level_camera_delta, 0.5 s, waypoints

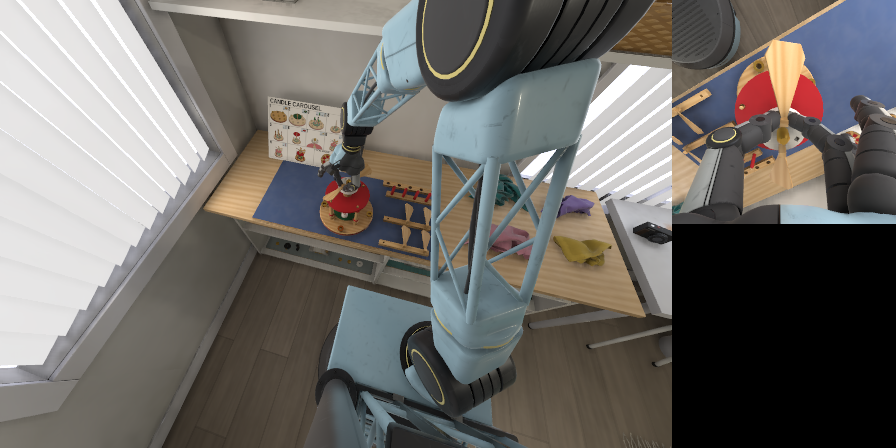R 28 656 563, -10 99 2, -70 -9 71, 7, tips 0 -16 176, 30 95 176, 0 14 177, -30 95 176. Base. Camera 898, 0 86 51, 100 0 0

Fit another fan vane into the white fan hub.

R500503500500500500493t500507497i500500500m500489496r500500500 B500500500
